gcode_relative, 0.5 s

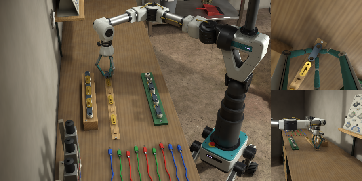R 396 -662 18, 0 0 -100, -71 70 0, 27, tips 0 -24 199, 14 9 199, -16 10 199. Base. Camera 1627 476 1185, -63 -48 -61, -60 80 0

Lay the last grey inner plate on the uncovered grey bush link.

G91 G1 X-2.3 Y4.5 Z23.8 A0.0 B0.0 C0.0 S1.8
M100 (thumb) 0.0 7.4 -3.0
M100 (index) -4.3 -8.4 -3.5
M100 (middle) 4.0 -5.6 -2.0
